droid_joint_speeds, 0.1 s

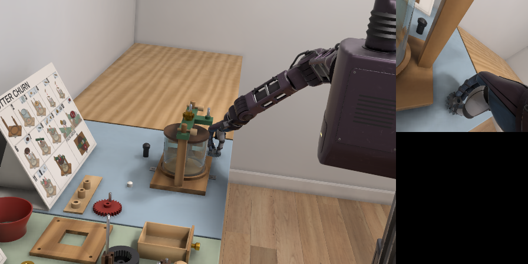R joints 45 72 -88 66 43 -20 70, 433 -551 23, 0 -1 -100, 83 -56 1, 14, tips 13 24 105, 20 51 106, 5 52 105, -9 34 55, -18 33 50. Torso joints 811. Base. Camera 157 967 710, 20 -90 -38, -96 -26 10

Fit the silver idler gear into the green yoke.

[0.07, 0.07, -0.01, 0.09, 0.07, -0.06, -0.08, 0.99, 0.010, 0.018, -0.012, -0.001, -0.016, -0.003, 0.000, 0.000, 0.000, 0.000, 0.000, 0.000, 0.000, 0.000, 0.000, 0.000, 0.000, 0.000, 0.00]
